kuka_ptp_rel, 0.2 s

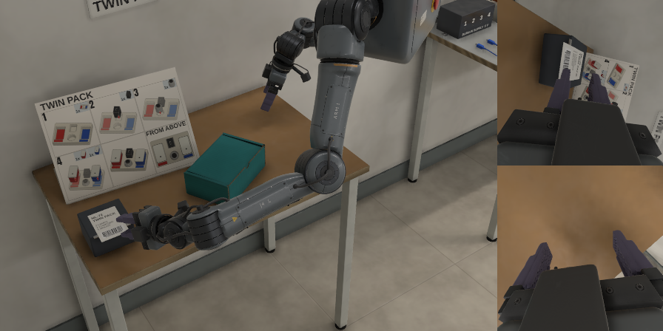R joints 2 14 -24 108 -60 -75 67, 412 -86 84, 34 15 -93, 37 -93 -1, 94. L joints -12 32 46 68 -55 7 92, 431 648 132, 92 -8 -38, 35 -22 91, 30. Torso joints 533. Base. Camera -421 1493 1203, 40 -68 -62, -88 -47 -5

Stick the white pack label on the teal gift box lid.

L: PTP_REL {A1 1.92, A2 0.09, A3 0.02, A4 -5.80, A5 -1.29, A6 7.29, A7 -1.82}
